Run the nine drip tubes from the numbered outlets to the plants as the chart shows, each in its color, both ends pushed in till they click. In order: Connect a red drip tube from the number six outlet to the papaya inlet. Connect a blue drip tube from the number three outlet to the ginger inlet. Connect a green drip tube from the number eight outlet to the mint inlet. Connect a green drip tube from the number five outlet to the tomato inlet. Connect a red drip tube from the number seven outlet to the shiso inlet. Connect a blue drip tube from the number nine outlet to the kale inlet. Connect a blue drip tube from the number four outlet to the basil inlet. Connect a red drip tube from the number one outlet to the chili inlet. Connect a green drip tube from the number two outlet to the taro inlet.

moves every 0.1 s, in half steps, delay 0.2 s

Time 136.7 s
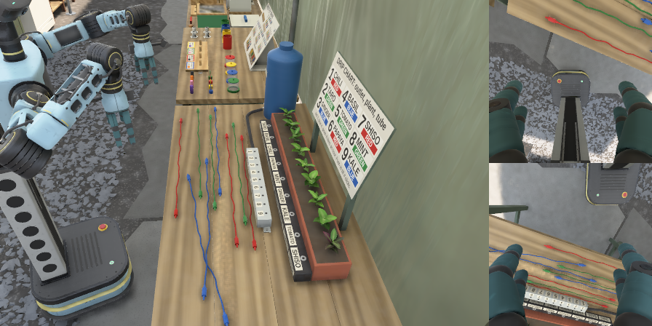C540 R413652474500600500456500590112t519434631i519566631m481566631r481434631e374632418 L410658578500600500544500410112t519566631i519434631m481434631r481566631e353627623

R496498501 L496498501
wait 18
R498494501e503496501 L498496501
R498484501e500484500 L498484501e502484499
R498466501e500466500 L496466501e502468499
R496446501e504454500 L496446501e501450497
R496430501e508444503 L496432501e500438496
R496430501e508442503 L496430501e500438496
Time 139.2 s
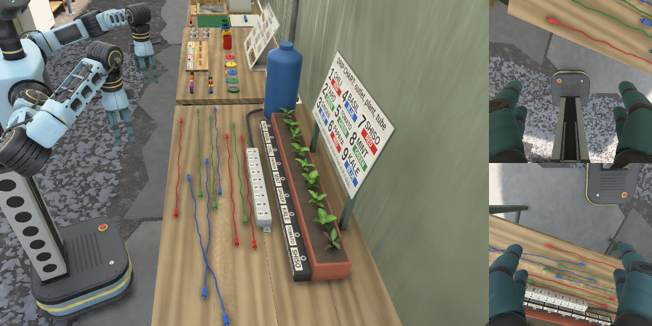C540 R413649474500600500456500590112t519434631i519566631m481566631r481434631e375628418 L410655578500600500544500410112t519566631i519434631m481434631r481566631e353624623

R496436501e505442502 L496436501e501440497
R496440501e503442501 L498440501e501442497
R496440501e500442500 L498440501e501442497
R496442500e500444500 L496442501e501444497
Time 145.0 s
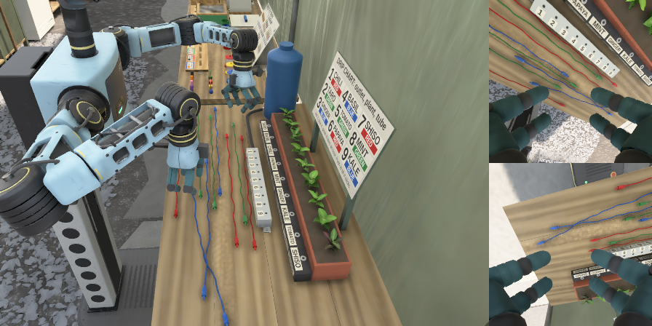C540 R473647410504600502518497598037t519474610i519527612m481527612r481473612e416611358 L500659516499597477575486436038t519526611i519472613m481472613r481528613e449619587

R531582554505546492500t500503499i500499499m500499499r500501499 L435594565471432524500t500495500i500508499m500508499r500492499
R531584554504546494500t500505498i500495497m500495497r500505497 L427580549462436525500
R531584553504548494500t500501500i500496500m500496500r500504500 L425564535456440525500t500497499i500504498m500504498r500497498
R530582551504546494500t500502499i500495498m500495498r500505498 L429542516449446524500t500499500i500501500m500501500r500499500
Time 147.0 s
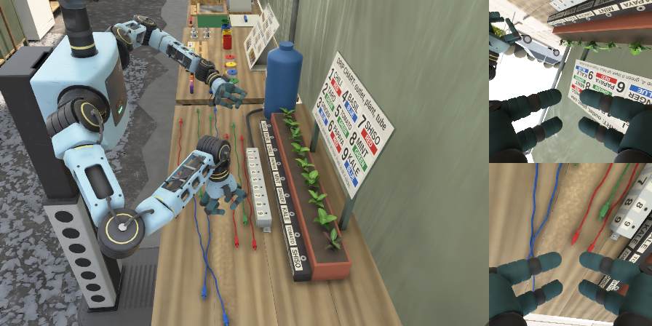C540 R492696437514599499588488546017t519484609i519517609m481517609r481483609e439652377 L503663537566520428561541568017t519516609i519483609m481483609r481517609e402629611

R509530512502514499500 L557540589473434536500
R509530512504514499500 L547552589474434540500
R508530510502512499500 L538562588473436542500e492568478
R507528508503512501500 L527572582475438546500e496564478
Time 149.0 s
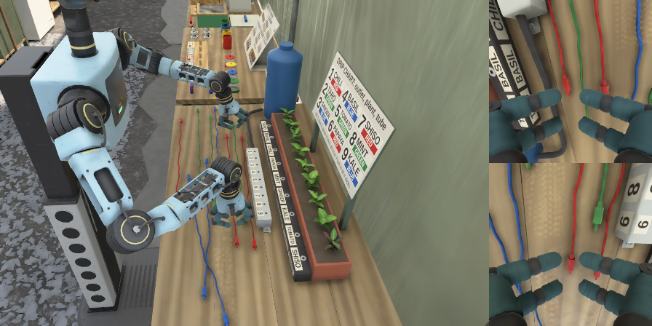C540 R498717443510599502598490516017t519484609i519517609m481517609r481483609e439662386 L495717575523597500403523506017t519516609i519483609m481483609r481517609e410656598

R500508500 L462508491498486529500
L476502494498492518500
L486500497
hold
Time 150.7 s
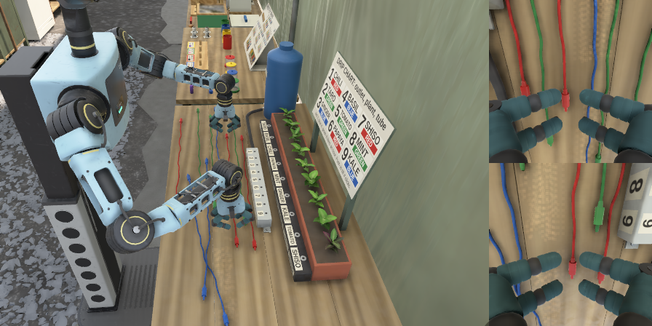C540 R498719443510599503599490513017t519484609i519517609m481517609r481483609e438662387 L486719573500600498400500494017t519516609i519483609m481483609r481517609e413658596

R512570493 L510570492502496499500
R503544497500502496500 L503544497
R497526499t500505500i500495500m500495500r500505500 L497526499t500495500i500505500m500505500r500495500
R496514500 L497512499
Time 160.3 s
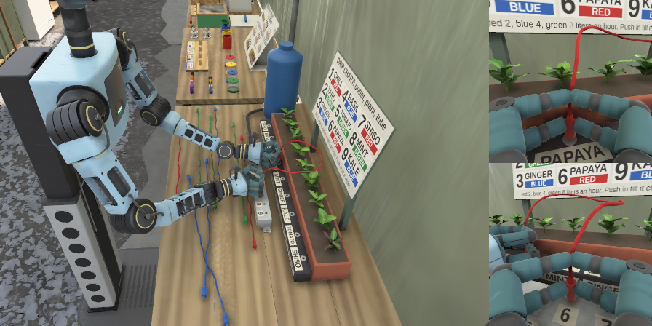C540 R525711491593500538538500407000t519495608i519507609m481511608r481490608e432679414 L543710523599499489489501401000t519505608i519494609m481489608r481511608e422680548

L498518501
hold
hold
hold
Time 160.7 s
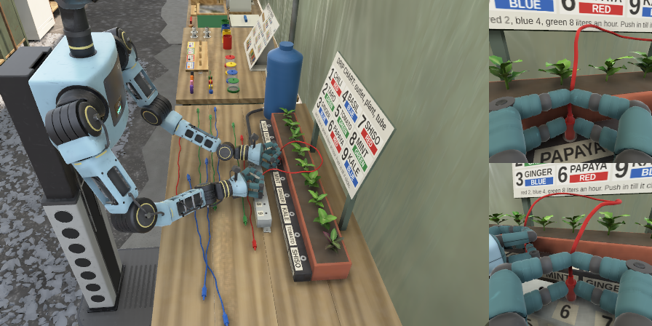C540 R525712491593500538538500407000t519495608i519507609m481511608r481490608e433679415 L543712523599499489489501401000t519505608i519494609m481489608r481510608e422680548

R499504498 L498502501
R499498498 L498496501
R499496498
hold
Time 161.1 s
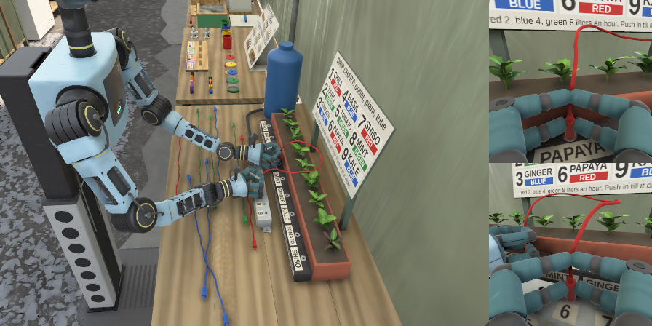C540 R525712491593500538538500407000t519495608i519507609m481511608r481490608e432679415 L543712523599500489489501401000t519505608i519494609m481489608r481510608e422680548

L497496499500500500500
hold
hold
hold
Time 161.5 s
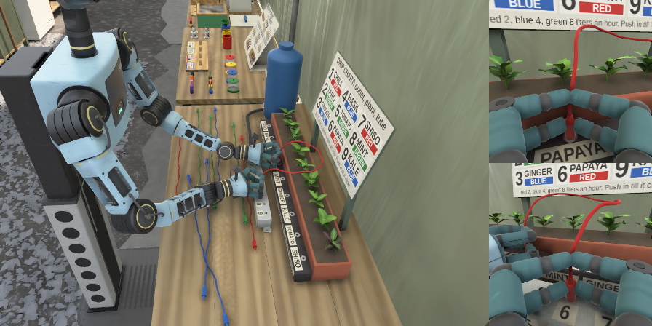C540 R525712491593501538538500407000t519495608i519507609m481511608r481490608e432679414 L543711523599500489489501401000t519505608i519494609m481489608r481510608e421680548

R497498499i500484485m500485487 Lm500516487
Rt500505494i500489490m500489491r500510491 Lt500495494i500510490m500511491r500489491
Rt500495499i500501497m500499498r500501498 Lt500504498i500499497m500502497r500499497
Rt500490501i500510500m500506501r500494501 Lt500510500i500490500m500495500r500506500
Rt500488502i500512501m500507501r500493501 Lt500512502i500488502m500494501r500507501
Ri500511501m500507501r500493501 Lt500510502i500489502m500494501r500507502
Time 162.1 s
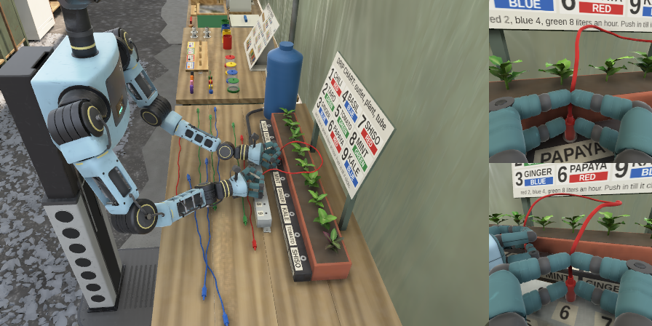C540 R525712491593500538538500407000t519492607i519507608m481512608r481488608e432679414 L543711523599500489489501401000t519508607i519493607m481488608r481512608e421680548

Ri500505501m500503501r500496501 Lt500504501i500495501r500503501
Rt500499500i500501500m500501500r500499500 L498500501i500499500m500499500
R497498499 L496500501t500499500
R488496496t500501500m500499500e500498489 L485496501
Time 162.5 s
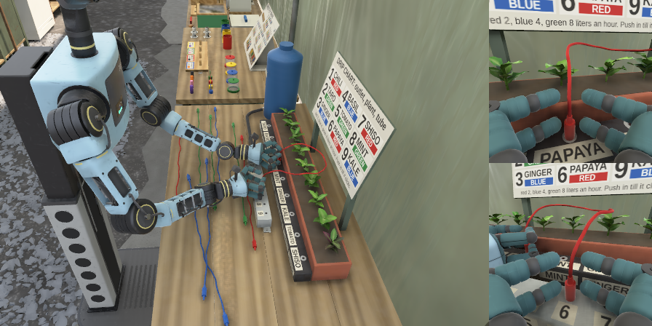C540 R525712490593500538538500407020t519482609i519518609m481518609r481482609e432679414 L543711523599500489489501401020t519518609i519482609m481482609r481518609e421680548

R478490491 L475492503
R468474489 L467476502
R465460487 L465460503
R465452487t500501500i500499500m500499500r500501500 L464450501t500498498i500503498m500503498r500497498
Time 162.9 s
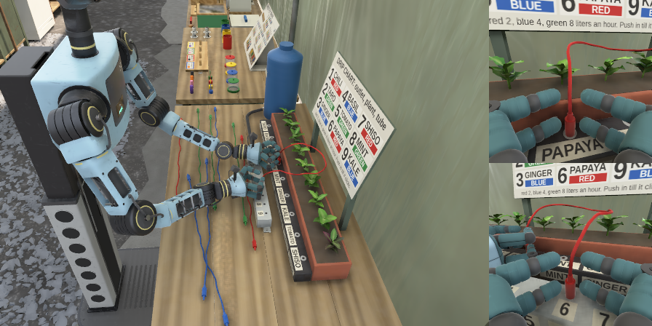C540 R523711490593500538538500407019t519483609i519518609m481518609r481482609e432679413 L541711523599500489489501401019t519518609i519482609m481482609r481518609e419681549

R466452489502498499500 L463450499t500499500i500501500m500501500r500499500
R463452488502488506500i500499500r500501500 L458450497507506502500t500498499i500502499m500502499r500497499
R459450483502476512500 L451450495514512503500t500500501i500500501m500500501r500500501
R454448475501460521500 L443446496524520506500
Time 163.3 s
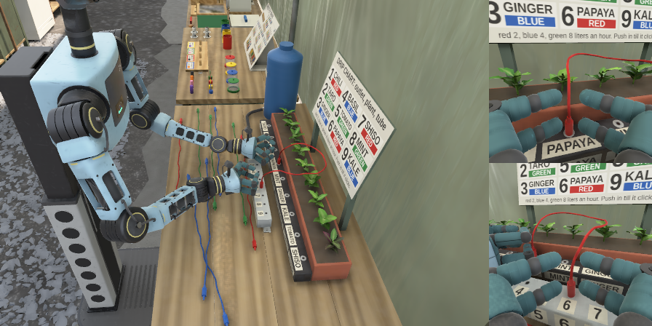C540 R517703488592501539539501408017t519483609i519517609m481517609r481483609e427679405 L535703523599501488488501401016t519516608i519484608m481484608r481516608e408684546

R449448466502446527500 L434446495531528510500
R446448452501436530500 L427450493537532514500
R445452440498430529500 L422456493542536516500
R444458425494430528500 L417464495546536519500
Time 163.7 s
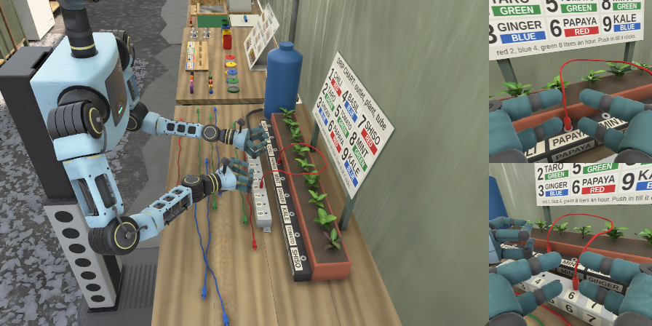C540 R510696483580512559559507419017t519484609i519517609m481517609r481483609e426670388 L526695522597508477476515404017t519516609i519484609m481483609r481516609e397685546

R443466411488434524500 L413470496547538523500e452490561
R439476390478440521500 L404482500550538526500
R437486372470446516500 L398492502553538531500
R438498359460454513500 L395504505552536536500
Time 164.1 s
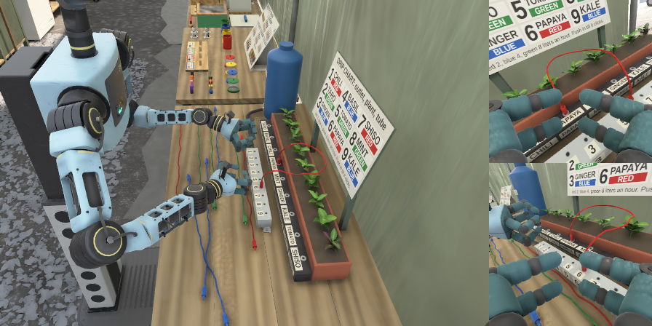C540 R501691471553525581581513443017t519484609i519517609m481517609r481483609e423655372 L513691521589527463455533417017t519516609i519484609m481483609r481516609e389684553

R443510350450464510500 L396514507552534540500
R449522348443474507500 L401526510550532541500
R453532349438482504500 L405536510549530544500
R456542350434488506500 L410546511545528545500
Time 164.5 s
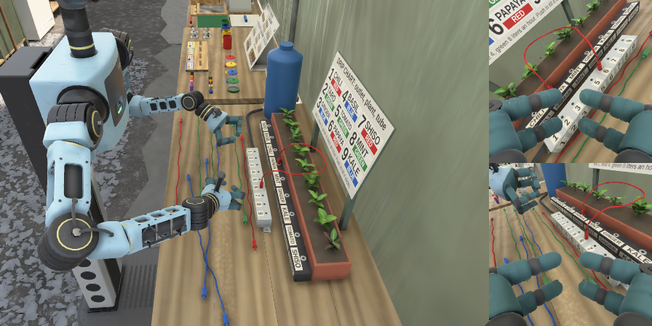C540 R492692449533547582591507459017t519484609i519517609m481517609r481483609e418635361 L497693522574553459435543437017t519516609i519484609m481483609r481516609e384681564

R457550352429490505500 L415552513544526548500
R459560353428488508500 L420560513544526548500
R463566356426484509500 L424566514544526548500
R466572365426478513500 L431572515546526547500
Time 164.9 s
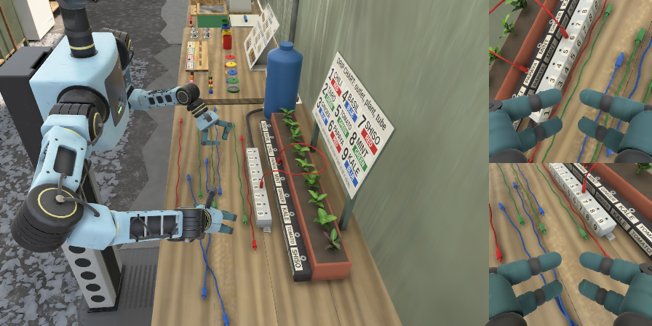C540 R485700426527573563593496464017t519484609i519517609m481517609r481483609e418615359 L483701523553577466418538458017t519516609i519484609m481483609r481516609e386679571

R470576376428474514500 L439576514546526547500
R478576397431470515500 L454574513544524543500
R485572416437468515500 L466570511541522540500
R491564437445470514500 L478562508534520534500
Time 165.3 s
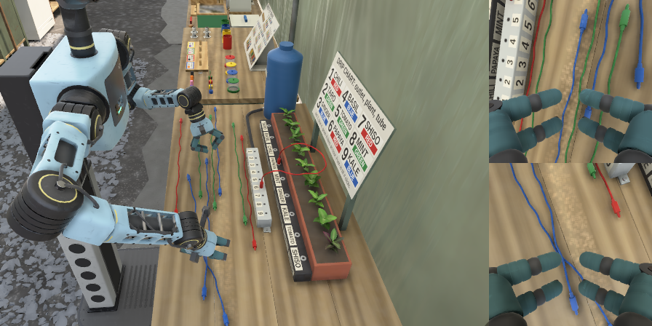C540 R480712407515592536598492480017t519484609i519517609m481517609r481483609e419614359 L473712525529594480406525477017t519516609i519484609m481483609r481516609e392679573

R496554455455474511500 L485552506530516529500
R498542473465478509500 L493540505523512521500
R499532487472484506500 L498530505517510517500
R500520496481490505500 L500518504
